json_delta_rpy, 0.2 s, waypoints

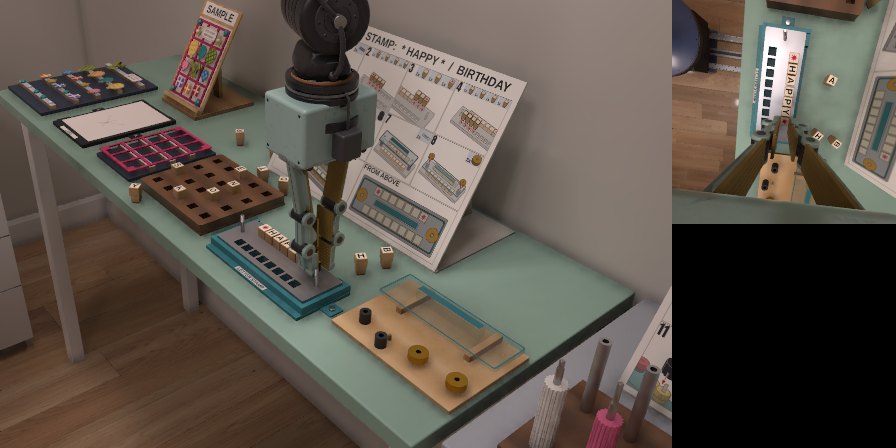R 817 -296 54, 0 0 -100, 100 0 0, 16. Camera 269 -940 615, 57 64 -52, 76 -65 4

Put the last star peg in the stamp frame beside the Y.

{"arm": {"position": {"x": 0.0, "y": -0.1, "z": -1.1}, "rotation": {"roll": -0.1, "pitch": 0.0, "yaw": 0.0}, "grip": 0.18}}
